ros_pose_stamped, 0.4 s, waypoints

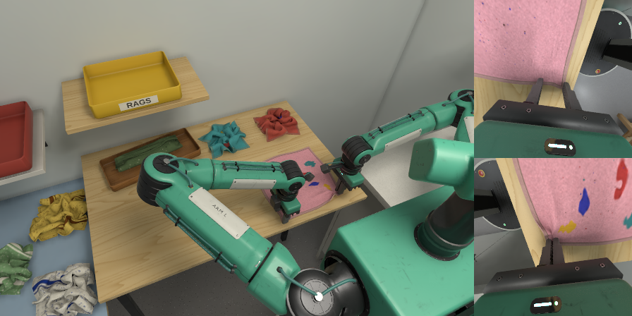R 413 -141 14, 1 0 -100, 100 1 1, 3. L 401 100 14, 1 0 -100, -100 -1 -1, 41. Base. Camera -59 458 921, 62 -26 -74, -38 -92 1
right_pose: {position: {x: 0.4129, y: -0.1407, z: 0.0137}, orientation: {x: 0.702, y: 0.712, z: 0.004, w: 0.003}}
right_gripper: {position: 0.0027}
left_pose: {position: {x: 0.4013, y: 0.1001, z: 0.0138}, orientation: {x: -0.711, y: 0.703, z: -0.003, w: 0.003}}
left_gripper: {position: 0.0410}
base: {forward: 0.0000, left: 0.0000, turn_left: 0.000}

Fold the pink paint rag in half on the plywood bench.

right_pose: {position: {x: 0.4128, y: -0.1411, z: 0.0120}, orientation: {x: 0.706, y: 0.708, z: 0.004, w: 0.002}}
right_gripper: {position: 0.0047}
left_pose: {position: {x: 0.4018, y: 0.1003, z: 0.0110}, orientation: {x: -0.710, y: 0.704, z: -0.003, w: 0.008}}
left_gripper: {position: 0.0352}
base: {forward: 0.0001, left: 0.0002, turn_left: 0.000}
